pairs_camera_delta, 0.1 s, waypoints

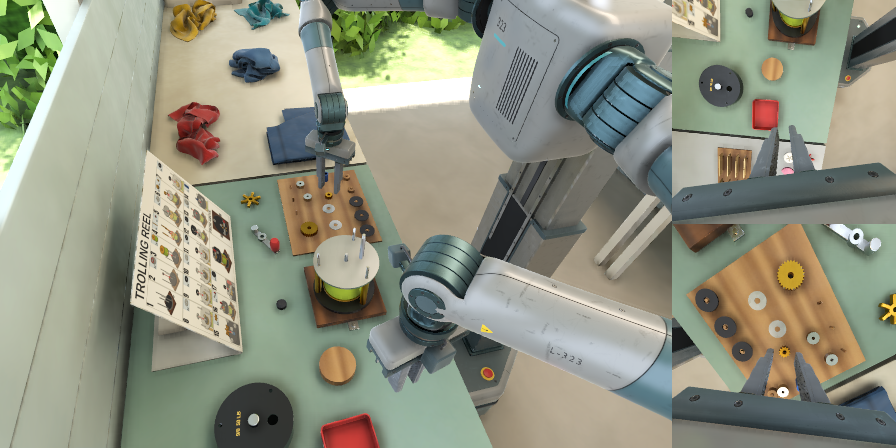R -20 -112 1212, -3 67 74, -90 -34 27, 39. L 102 229 617, -3 67 74, 88 -33 33, 19. Base. Camera 874, 3 -67 -74

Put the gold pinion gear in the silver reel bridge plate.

R: position x=+0 y=+10 z=+11 rotation rx=-0.1 ry=+0.5 rz=+0.7 | L: position x=+0 y=+0 z=+1 rotation rx=+0.3 ry=-0.2 rz=-0.1 | base forward=+0 left=+0 turn_left=+0.0
